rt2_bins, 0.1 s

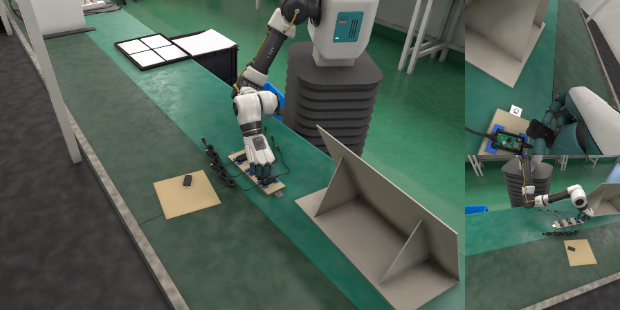R 501 -317 54, 4 0 -100, 94 34 4, 10, tips 18 29 107, 18 63 108, 7 44 65, -10 41 58, -22 41 52. Base. Camera 1358 -432 810, -79 2 -61, 3 100 -1

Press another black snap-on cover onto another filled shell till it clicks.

0 127 136 124 129 128 140 255 128 128 128 128 128 128 128 128 128 128 128 128 128 128 128 128 128 128
